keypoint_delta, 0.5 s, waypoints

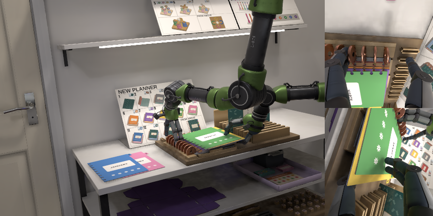R 258 456 1465, -73 54 41, -47 -84 27, 24, tips 0 -19 145, 12 21 147, -12 21 146. L 8 458 1521, -1 100 4, -37 -4 93, 126, tips 0 72 145, 12 -72 147, -12 -72 147. Base. Camera 1295, -2 21 98, 100 8 0

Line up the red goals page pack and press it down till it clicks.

R495496498502504498497497501t500500500i500500500m500500500 L500500500t500500500i500501500m500500500 B500500500
